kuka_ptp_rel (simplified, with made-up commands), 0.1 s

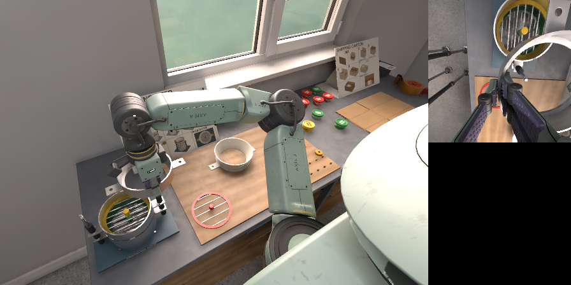R joints 36 115 -66 114 -57 100 -7, 557 184 238, -1 -1 -100, 100 5 -1, 6. Torso joints 602. Base. Camera 180 211 736, 64 -35 -69, -48 -88 0

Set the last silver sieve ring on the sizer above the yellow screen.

PTP_REL {A1 -4.01, A2 -0.27, A3 -1.11, A4 -1.34, A5 -0.92, A6 -0.08, A7 2.27}
GRIP(0.0)
